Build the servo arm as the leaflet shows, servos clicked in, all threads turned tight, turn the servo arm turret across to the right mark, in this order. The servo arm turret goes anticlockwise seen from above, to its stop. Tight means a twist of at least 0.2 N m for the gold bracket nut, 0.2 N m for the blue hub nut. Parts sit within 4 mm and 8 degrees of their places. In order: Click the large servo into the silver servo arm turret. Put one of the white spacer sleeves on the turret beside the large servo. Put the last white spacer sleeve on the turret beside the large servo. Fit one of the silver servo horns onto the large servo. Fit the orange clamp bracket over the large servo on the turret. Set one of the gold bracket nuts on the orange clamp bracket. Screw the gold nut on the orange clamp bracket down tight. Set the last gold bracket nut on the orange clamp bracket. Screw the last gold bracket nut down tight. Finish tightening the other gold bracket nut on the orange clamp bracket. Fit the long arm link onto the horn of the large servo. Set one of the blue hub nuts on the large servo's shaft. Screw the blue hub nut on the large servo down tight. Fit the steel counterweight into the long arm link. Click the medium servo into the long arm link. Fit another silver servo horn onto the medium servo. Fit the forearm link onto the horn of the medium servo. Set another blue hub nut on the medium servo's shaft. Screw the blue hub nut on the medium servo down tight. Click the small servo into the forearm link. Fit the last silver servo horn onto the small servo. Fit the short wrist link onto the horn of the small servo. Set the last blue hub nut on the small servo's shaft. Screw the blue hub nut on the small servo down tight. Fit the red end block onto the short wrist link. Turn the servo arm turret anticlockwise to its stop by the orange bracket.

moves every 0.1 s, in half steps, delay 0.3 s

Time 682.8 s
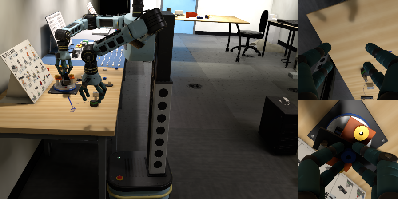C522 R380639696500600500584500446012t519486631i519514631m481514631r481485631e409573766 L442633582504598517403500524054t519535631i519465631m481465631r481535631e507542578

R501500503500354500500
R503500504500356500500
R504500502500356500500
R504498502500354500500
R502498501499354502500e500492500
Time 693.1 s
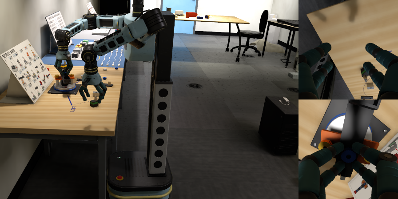C522 R380639695500600501419500442012t519486631i519514631m481514631r481486631e409573765 L442633582504598517403500524054t519535631i519465631m481465631r481535631e507542578

hold
Rt500505500i500495500m500496500r500504500
R504498502
Rt500506500i500495500m500495500r500504500
Rt500506500i500495500m500495500r500504500
Rt500505500i500495500m500495500r500504500
Ri500498500m500495500r500504500
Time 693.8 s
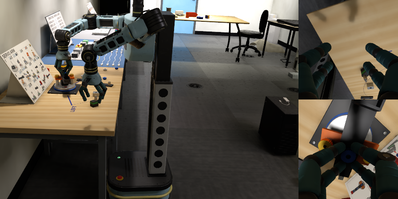C522 R380640695500600501422500437006t519489631i519511631m481512631r481489631e409573765 L442633582504598517403500524054t519535631i519465631m481465631r481535631e507542578

Rm500498500r500502500
Rt500512494i500483492m500485492r500515493
Rt500519489i500472483m500474483r500526484
Rt500520488i500470480m500472481r500527482
R501498503498516499500
R501498503498542499500i500471481
R501498503498576499500e500494500
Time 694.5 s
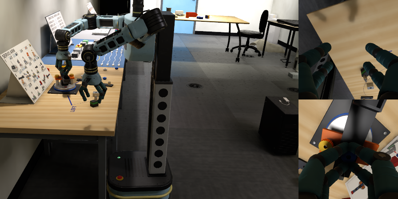C522 R380640695500600501422500437000t519495631i519507631m481506631r481494631e409573765 L442633582504598517403500524054t519535631i519465631m481465631r481535631e507542578

R503498504500608500500
R504498502500630500500t500520488i500470480m500471481r500527482
R502498501500640500500t499523486i500466476m500468477r500530478
R501498503499644502500t499525483i500464472m500466473r500533474
R501498503499646502500t500526482i500462470m500464471r500534472
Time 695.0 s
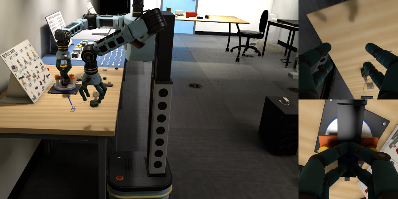C522 R380640695500600500409500459000t519496631i519506631m481505630r481495630e409572765 L442633582504598517403500524054t519535631i519465631m481465631r481535631e507542578

R503498504500646500500t500524483i500464471
R503498504500646500500r500534473
R503500504500646500500
R504500502500646500500
R502498501500646500500
